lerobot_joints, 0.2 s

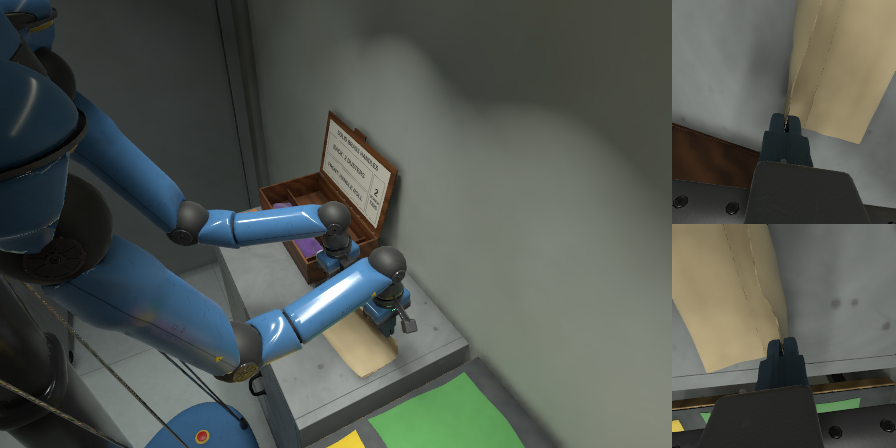R joints -3 17 84 0 -95 -93, 561 -192 73, 10 1 -100, 99 9 10, 2. L joints -28 23 74 -3 -92 -57, 544 -19 73, 10 0 -99, -99 -9 -10, 2. Torso joints 844. Base. Camera 171 -632 880, 38 66 -65, 87 -50 0
{"right_j1.pos": -2.8, "right_j2.pos": 16.7, "right_j3.pos": 84.2, "right_j4.pos": 0.1, "right_j5.pos": -95.2, "right_j6.pos": -92.5, "right_grip.pos": 2, "left_j1.pos": -28.0, "left_j2.pos": 23.5, "left_j3.pos": 74.2, "left_j4.pos": -2.8, "left_j5.pos": -92.3, "left_j6.pos": -57.0, "left_grip.pos": 2, "t1.pos": 844.4, "forward.pos": 0.0, "left.pos": 0.0, "turn_left.pos": 0.0}

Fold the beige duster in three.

{"right_j1.pos": -2.5, "right_j2.pos": 12.6, "right_j3.pos": 90.2, "right_j4.pos": 0.4, "right_j5.pos": -94.4, "right_j6.pos": -92.7, "right_grip.pos": 0, "left_j1.pos": -29.8, "left_j2.pos": 19.7, "left_j3.pos": 80.0, "left_j4.pos": -4.6, "left_j5.pos": -92.4, "left_j6.pos": -55.5, "left_grip.pos": 5, "t1.pos": 844.4, "forward.pos": 0.0, "left.pos": 0.1, "turn_left.pos": 0.0}
